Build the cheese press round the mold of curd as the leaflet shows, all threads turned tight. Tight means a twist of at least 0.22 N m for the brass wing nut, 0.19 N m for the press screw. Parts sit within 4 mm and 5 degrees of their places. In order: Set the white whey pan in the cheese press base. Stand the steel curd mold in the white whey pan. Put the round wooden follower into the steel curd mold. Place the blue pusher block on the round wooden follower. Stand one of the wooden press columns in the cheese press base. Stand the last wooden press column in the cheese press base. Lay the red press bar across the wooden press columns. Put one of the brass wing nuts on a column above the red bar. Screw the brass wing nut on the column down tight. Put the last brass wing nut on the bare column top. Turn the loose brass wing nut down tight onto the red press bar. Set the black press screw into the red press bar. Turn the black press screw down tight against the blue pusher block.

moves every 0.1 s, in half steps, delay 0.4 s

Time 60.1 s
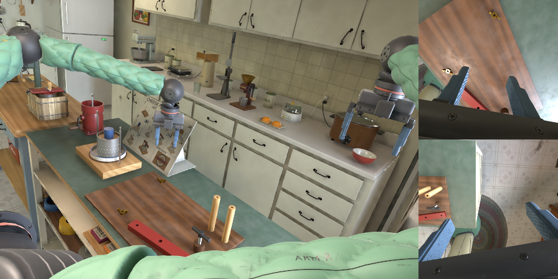C524 R608562410500600500587500451110e579539289 L477625500499600501600501508058e350549493

L585510426e604512482
L585514426e604512478
L581518430500500498500e601514474
L575520436e595518474
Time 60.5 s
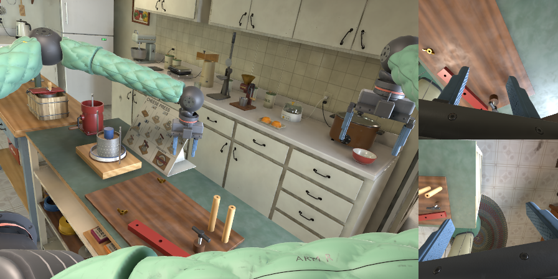C524 R608562410500600500587500451110e579539289 L496625485499600501600501508058e369547491

L567530441e589524474
L559536449e582530476
L545544459e570536481
L531544471e554532485
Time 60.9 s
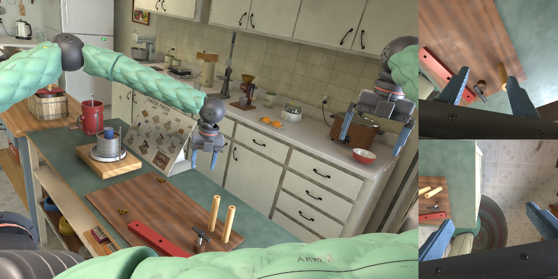C524 R608562410500600500587500451110e579539289 L514628469499600501600501508058e388548486

L516542484e538528489
L506534490e528526493
L500520498e518518496
hold
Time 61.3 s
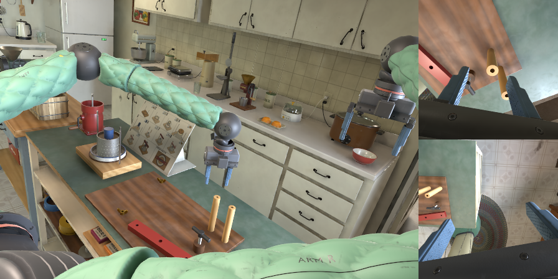C524 R608562410500600500587500451110e579539290 L526636460499600501600501508058e403552482

hold
hold
hold
L498510498498500500486
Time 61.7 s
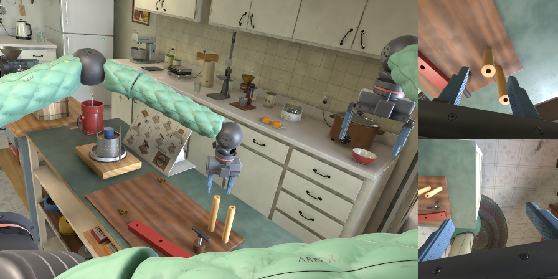C524 R607562410500600500587500451110e579539290 L528642458500600501600500508058e407555481

L496520498
L496532500
L498540500500502498500
L498542498
L496536498
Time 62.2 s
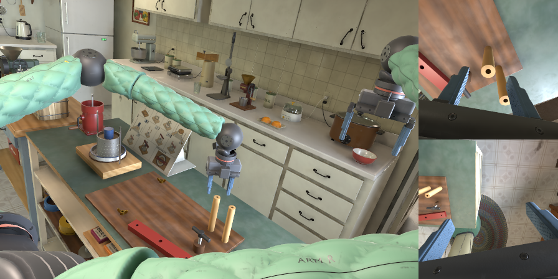C524 R607562410500600500587500451110e579539289 L528644458500600500600500508052e407556481

L496524498e518518496
L498518500e518512494
L498508500
hold
